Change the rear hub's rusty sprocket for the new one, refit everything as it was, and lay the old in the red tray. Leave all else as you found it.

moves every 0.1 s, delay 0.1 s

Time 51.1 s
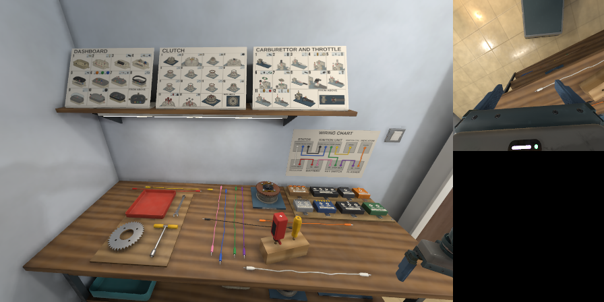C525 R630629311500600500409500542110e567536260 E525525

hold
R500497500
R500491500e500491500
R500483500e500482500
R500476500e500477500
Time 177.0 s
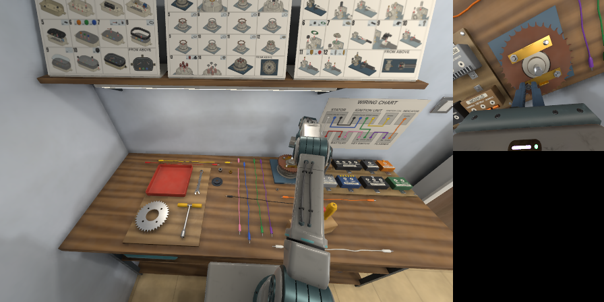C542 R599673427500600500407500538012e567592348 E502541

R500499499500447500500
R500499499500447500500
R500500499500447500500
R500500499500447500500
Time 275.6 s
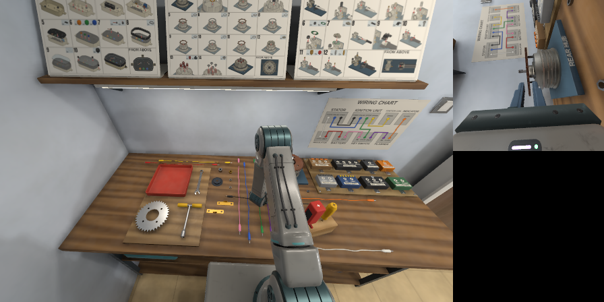C542 R574670401566502575498600499016e535581348 E502541

R499491498487489514500e523456473
R499491498486487515500
R500492499486487514500
R501491500485488514500
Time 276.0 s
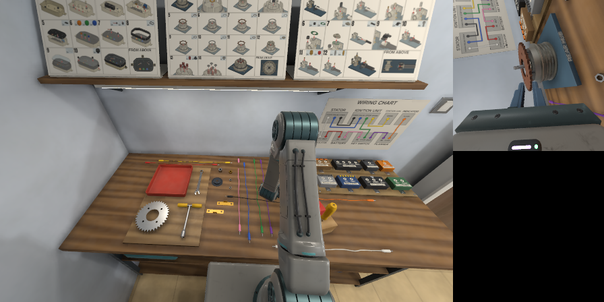C542 R574667401548531582479595477016e543564338 E502541

R501491501484490513500
R503491502484491512500
R504493503483493512500
R505494504483496511500
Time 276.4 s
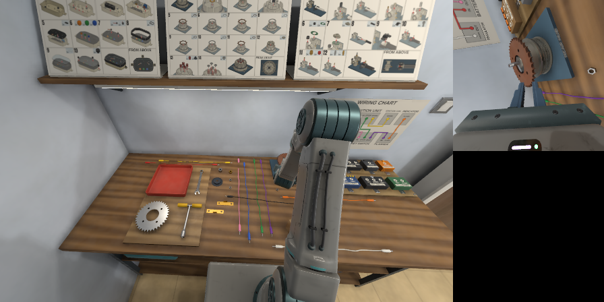C542 R574664401531553579469584455016e551550324 E502541

R505495505483499511500
R505497505482501510500
R506499505482503510540
R506500506482505510540
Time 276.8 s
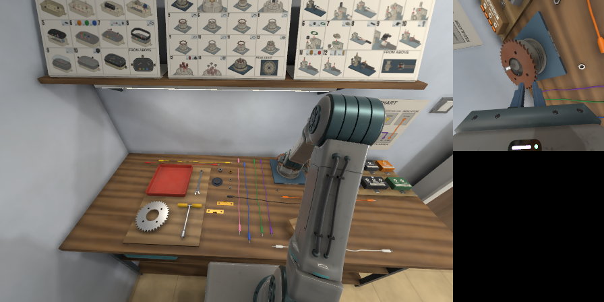C542 R577661404518578560458562434016e553546317 E502541

R506501506482505509540
R505502506482506509512
R505505505482506508500
R504506504482506508500
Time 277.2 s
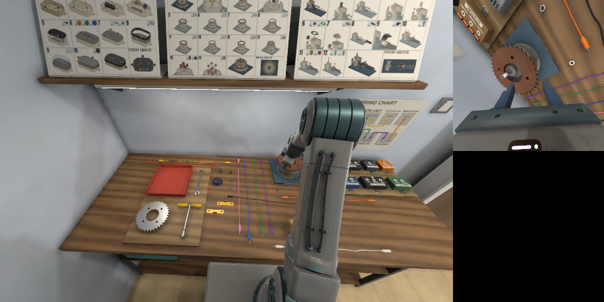C542 R579662406510592537445536425058e551549321 E502541

R503507503481507507500
R503508502481507507500
R501508502484506506500
R502506501488505504500
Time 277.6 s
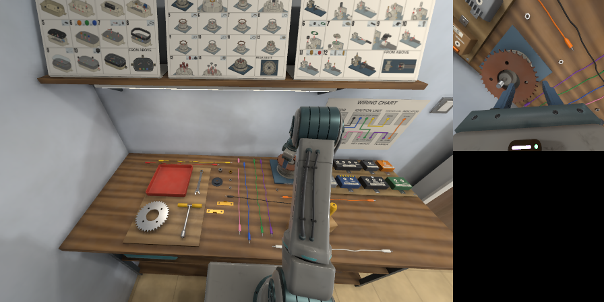C542 R580665408503599510435509424058e551558331 E502541

R500503500492503502500
hold
hold
R501500499
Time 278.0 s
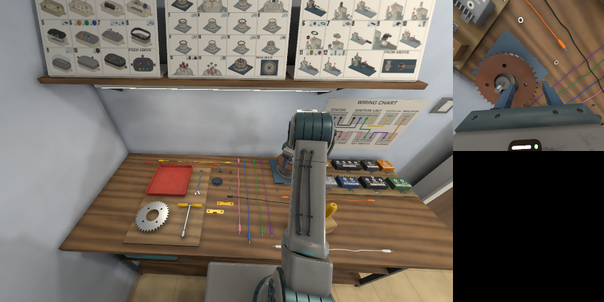C542 R580666408500600500432500426058e552564337 E502541

hold
R500503500
R499508500
R499511500e498506504
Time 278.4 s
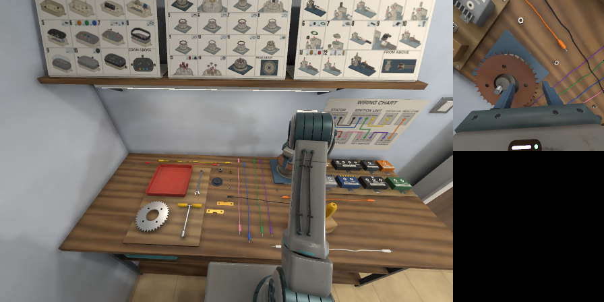C542 R580667408500600500432500426058e552564337 E502541

R500512500e498506504
R500509500e500504503
Re501502502
hold
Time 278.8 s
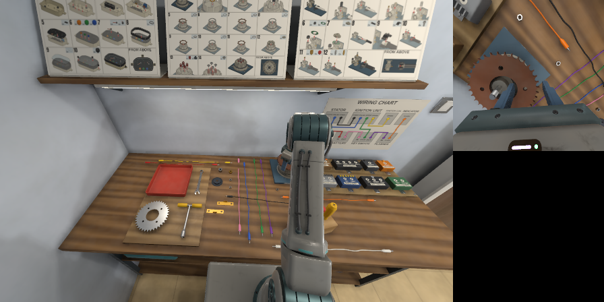C542 R580671408500600500432500426058e552566338 E502541

R500500499500500501460
R500500500500500501460
R501499500500501500460
R500499500500500500490
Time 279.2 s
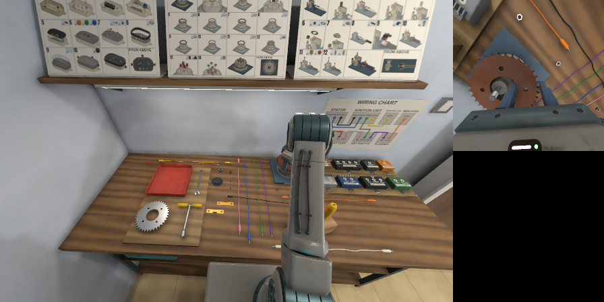C542 R580671408500600500432500426046e552566338 E502541

R500498500500500500490
R500491500500500500490
R500482500
R501472500
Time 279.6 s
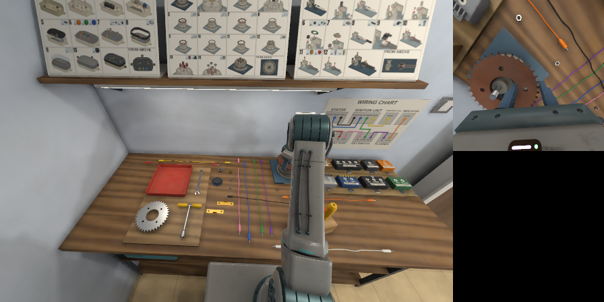C542 R580670407499600499432499427046e552566338 E502541

R499466500
R492468503
R483475505501499499500
R469482509501497499500
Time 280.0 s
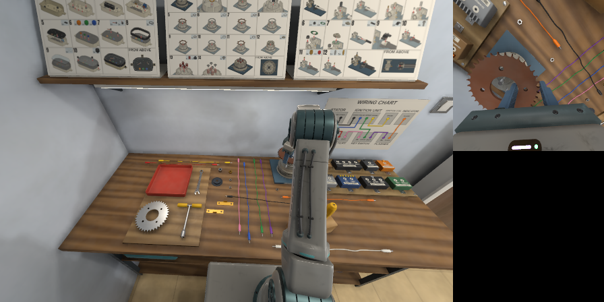C542 R578658408499600499432499426046e551561334 E502541

R456486512501496499500
R448489513501494499500
R446493512501492500500e474499501
R446496510501491500500
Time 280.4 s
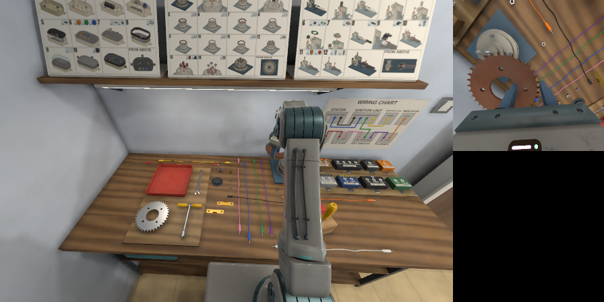C542 R559653413500600500438500422046e543559333 E502541

R445497509501490499500
R444498507501489499500
R444500505501488500500
R445501504501487500500
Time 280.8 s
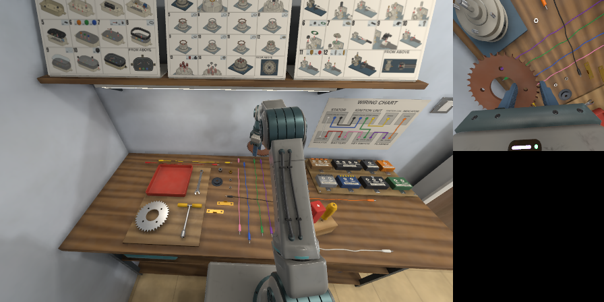C542 R535653416500600500451500413046e533560334 E502541

R445501503501486500500
R445502501501486500500
R445503500501485499500
R445504498501485499500
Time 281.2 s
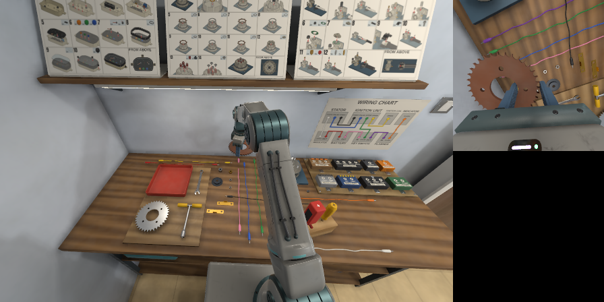C542 R512654416500600500470500405046e524563335 E502541

R444505496501484500500
R445505495502484501500e475509501
R446505494502484500500e474510501
R446506492501485500500e474511500
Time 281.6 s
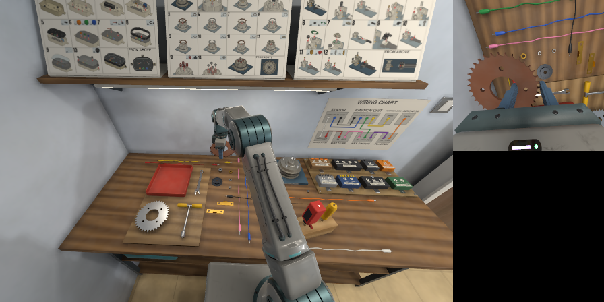C542 R488657414500600500493500400046e514567335 E502541

R446506491501485500500
R446508490501485500500
R446508488501485500500
R447510487501486500500
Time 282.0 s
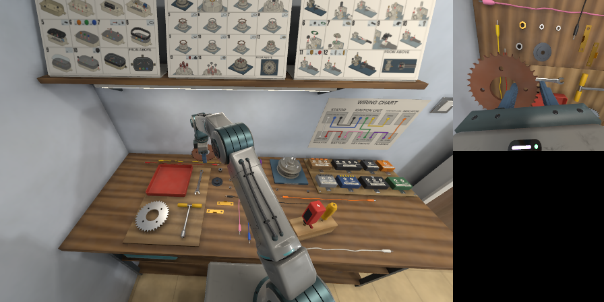C542 R465661410501600500516500401046e503573335 E502541

R448511485501487501500
R449512484501488501500
R449514483501489501500
R451517483501490500500
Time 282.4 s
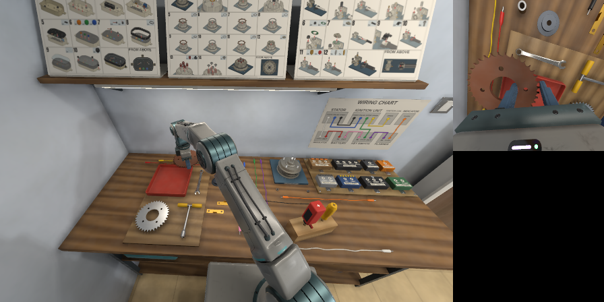C542 R442667403500600500535500406046e493581335 E502541

R454520482501491500500
R461522484501493501500
R469522487502494501500
R481519492502496501500
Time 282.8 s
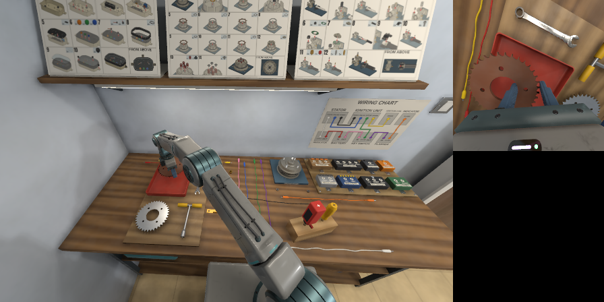C542 R424677395501600500546499411046e482593333 E502541

R491514496501498501500
R498507499
hold
hold
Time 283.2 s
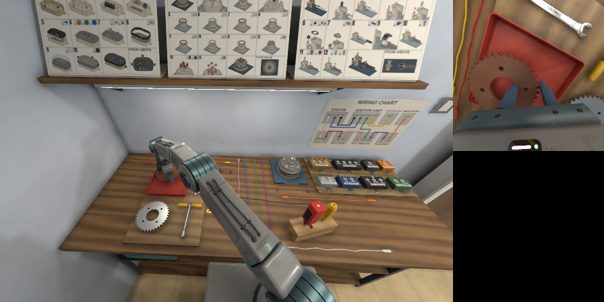C542 R420683393500600500548500413046e479599332 E502541

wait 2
R501497501
R501497501501499501500
hold
R500497501
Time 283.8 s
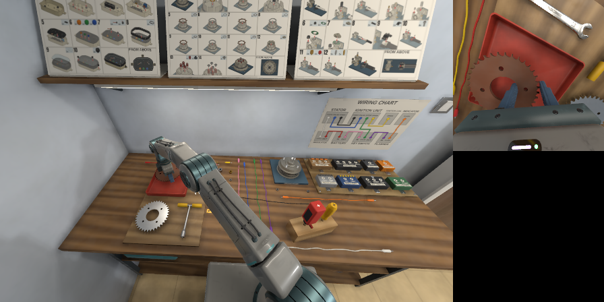C542 R421682394500600500549500413046e479598332 E502541

hold
hold
R503499494
R506500487
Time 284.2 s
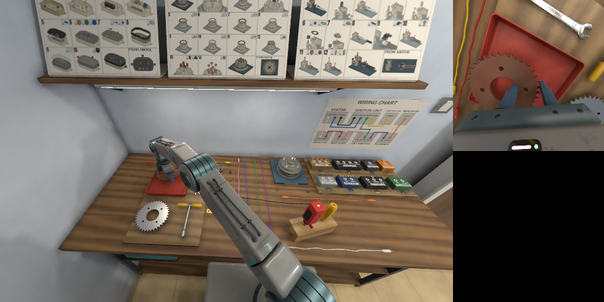C542 R421682394500600500549500413046e479598332 E502541

R507505486
R505510490
R503516495
R501517498
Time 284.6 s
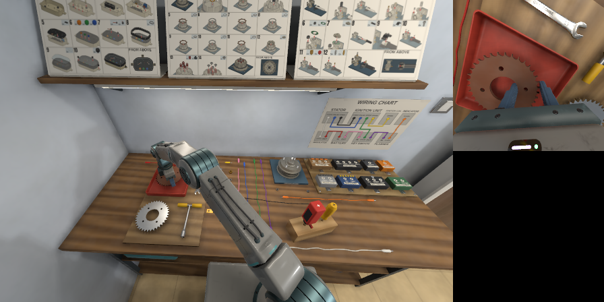C542 R423685389500600500549500413046e480592331 E502541

R500514500
R500509501
R500504500
hold
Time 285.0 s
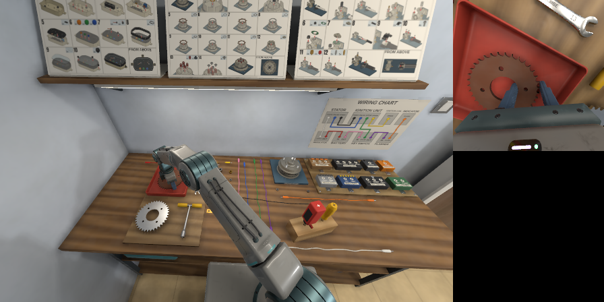C542 R423692389500600500549500413046e479596332 E502541

hold
R500501500500499500510
hold
hold
hold
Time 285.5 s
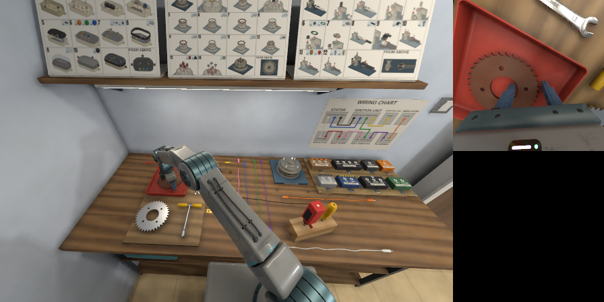C542 R423692389500600500550500413056e479596332 E502541

R501497500
R501490500
R500481499
R500476496
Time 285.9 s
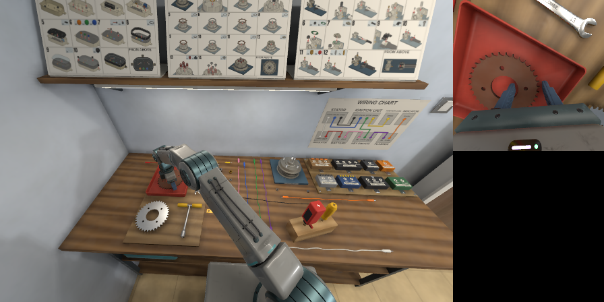C542 R423691389500600500550500413056e480595332 E502541

R499476488
R499481476500498500500e499471484
R497486463500495500500
R497489452500493500500
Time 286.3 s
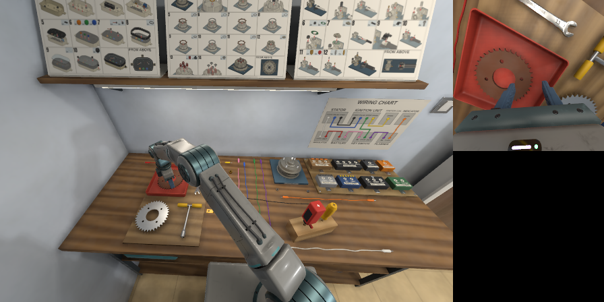C542 R423681383500600500551500414056e480585327 E502541

R497492448500492500500
R497496446500491500500
R496499446499490499500
R496502446499490499500
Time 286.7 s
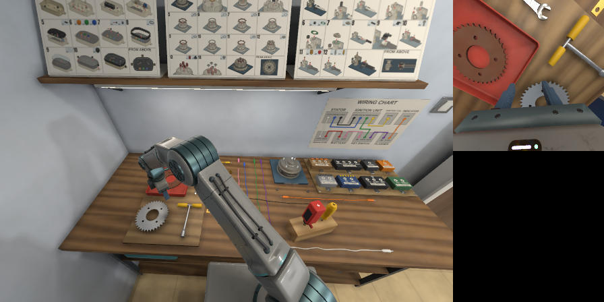C542 R422678365499600501559501419056e480571317 E502541

R497505450500491500500
R497508455500491500500
R498511467499493500500
R499512481499495500500
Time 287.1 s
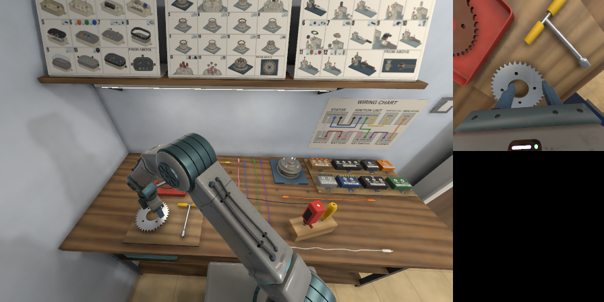C542 R421680341500600501571501430056e479564308 E502541

R500509491
R500504497500499500500
hold
R500500500
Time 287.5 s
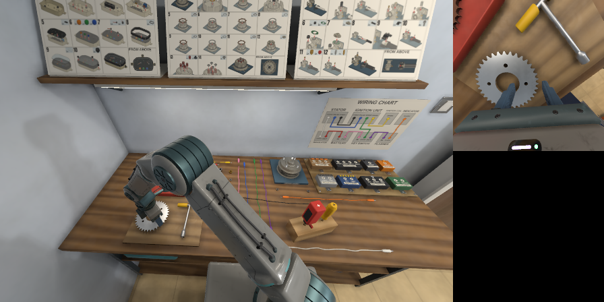C542 R420684335500600500574500433056e478564307 E502541

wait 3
R500500500
hold
hold
R500504500
R500509499e493505498
R500512500500501500500e492506498
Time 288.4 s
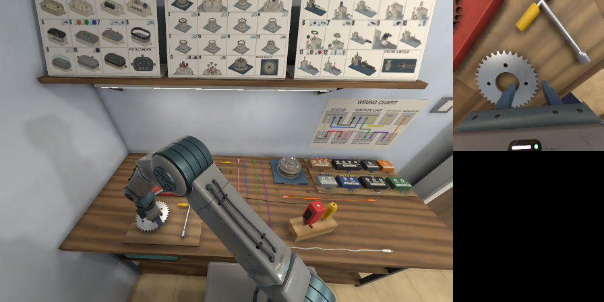C542 R420684335500600500574500433056e478565307 E502541

R500512500e494507501
R500511500e496507503
R500508500
hold
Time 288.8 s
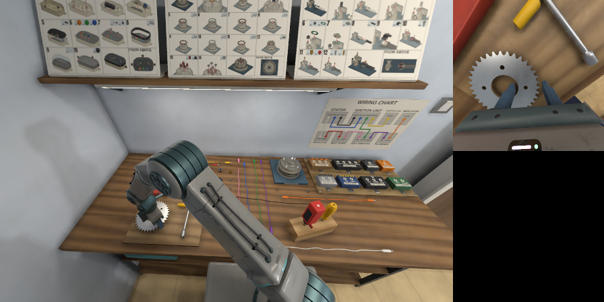C542 R420690335500600500574500432056e475568307 E502541

hold
R500500500500500500460
R500500500500500500460
R500500500500500500460
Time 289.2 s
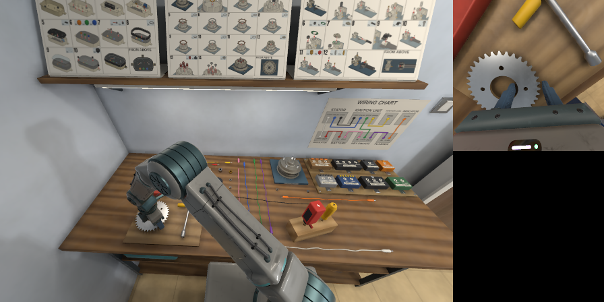C542 R420691335500600500574500432054e475568308 E502541

R500500500500500500490
R500499500500500500490
R500492500500500500490
R501483501
R502473505
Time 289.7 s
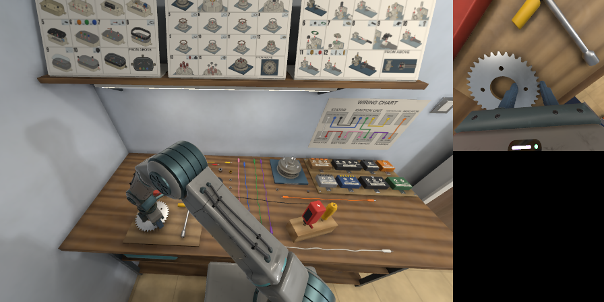C542 R421689335501600499574499432046e475568307 E502541

R506466511501501501500
R513465523501503501500
R520468534501504501500
R526474540501506501500
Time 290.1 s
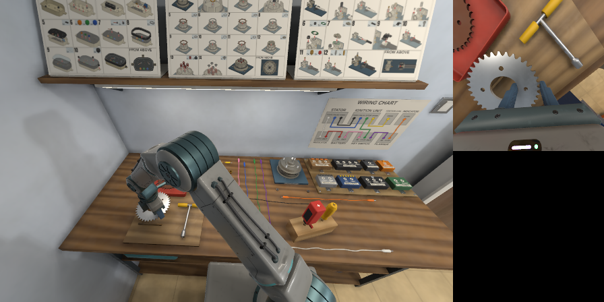C542 R424676342501600499572499430046e481562308 E502541

R529478542501507500500
R532480542501509500500
R534482542501510501500
R536484540501511501500
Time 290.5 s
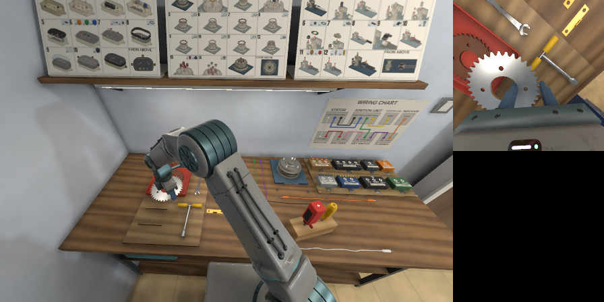C542 R435669357501600500565499424046e490558313 E502541

R537485539501512501500
R539486537501514501500
R541487536501514500500e516497508
R543488534501515500500e515498507
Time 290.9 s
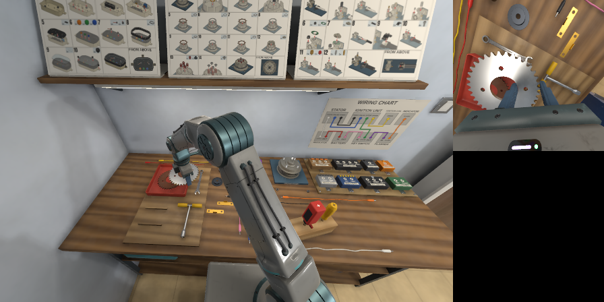C542 R453663376500600499547499412046e499557318 E502541

R544488533502515501500
R546489531502516501500
R547490529501517500500
R548491527501517500500
